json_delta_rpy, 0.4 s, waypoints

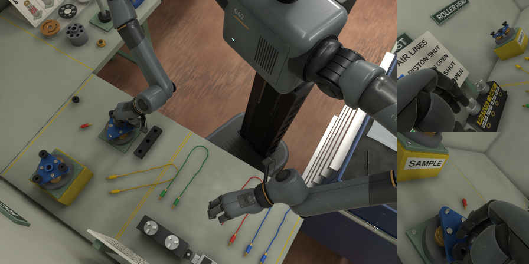R 492 -199 944, 0 0 -100, 64 -77 1, 35, tips 17 21 124, 26 72 125, 6 72 124, -13 40 66. L 448 262 1070, 37 -9 -93, -84 39 -37, 36, tips 17 -21 124, 26 -73 125, 6 -73 125, -13 -40 67. Camera 597 357 2023, -24 -32 -92, -78 62 -1

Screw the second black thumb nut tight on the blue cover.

{"right": {"position": {"x": -0.9, "y": -0.7, "z": -0.2}, "rotation": {"roll": 0.4, "pitch": 0.1, "yaw": 48.9}, "grip": 0.36, "thumb": {"thumb_x": -0.3, "thumb_y": -0.3, "thumb_z": 0.0}, "index": {"index_x": -0.5, "index_y": -0.5, "index_z": 0.0}, "middle": {"middle_x": 0.0, "middle_y": 0.1, "middle_z": 0.0}, "ring": {"ring_x": -0.2, "ring_y": -0.1, "ring_z": -0.7}}, "left": {"position": {"x": -0.3, "y": -0.2, "z": -0.1}, "thumb": {"thumb_x": 0.1, "thumb_y": -0.1, "thumb_z": 0.0}, "index": {"index_x": -0.2, "index_y": 0.5, "index_z": -0.5}, "middle": {"middle_x": 0.0, "middle_y": 0.4, "middle_z": -0.5}, "ring": {"ring_x": -0.2, "ring_y": 0.0, "ring_z": 0.1}}}
